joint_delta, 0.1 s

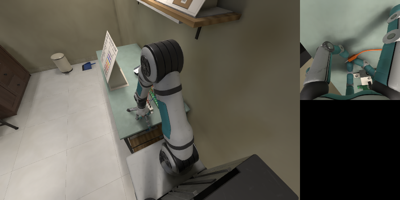R joints -2 25 131 0 24 70, 444 16 2, 0 0 -100, 37 -93 0, 22, tips 0 -19 133, 113 -37 129, 11 15 133, -11 16 133, -113 -36 129. Torso joints 640. Base. Head -25 51. Camera 11 155 780, 57 -27 -78, -42 -91 0

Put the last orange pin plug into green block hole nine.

R502504492499504477499t500500500i500500500m500500500r500500500l499500499 B500500500
